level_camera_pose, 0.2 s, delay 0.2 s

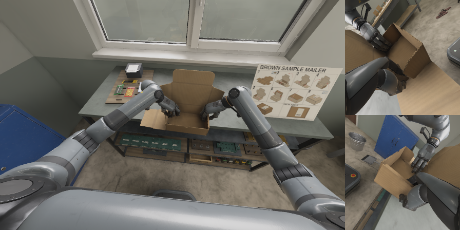R 214 553 404, 0 100 1, -99 0 14, 4, tips 19 50 118, 26 71 127, 6 71 125, -15 70 127. L -30 561 447, -10 98 16, -98 -12 13, 20, tips 18 -47 120, 25 -62 122, 6 -106 124, -17 -92 121. Base. Head 5 52. Camera 1445, 0 79 62, 100 0 0
R554638351500600501401500514004t500500500i500500500m500500500r500500500 L493640362490598516402488513020t500500500i500500500m500500500r500500500 B500500500 E500500

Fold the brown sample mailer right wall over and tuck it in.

R553644352501600500401501515000t505519488i500496499m500495500r501489498 L492643361486598514402484514005t502488494i499511495m500504502
